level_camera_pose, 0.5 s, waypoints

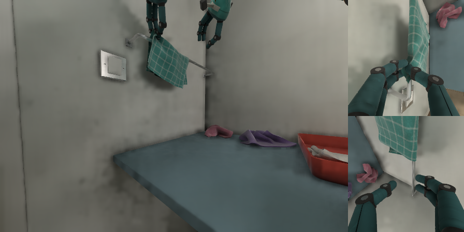R 138 -303 523, -21 53 82, -40 -81 42, 39, tips 0 -29 146, 12 28 147, -12 28 147. L -64 -288 457, -9 70 71, 57 62 -53, 0, tips 0 6 144, 12 -4 145, -12 -4 147. Base. Head -3 3. Camera 159, 0 5 100, 100 0 0
R534424381479553582460419542039t500500500i500500500m500500500 L484428364491570571557562447000t500500500i500500500m500500500 B500500500 E500500

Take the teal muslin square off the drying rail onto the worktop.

Rt500499500 L487428365493570572556562445000t500474483i500520489m500523487 B498499514 E501501
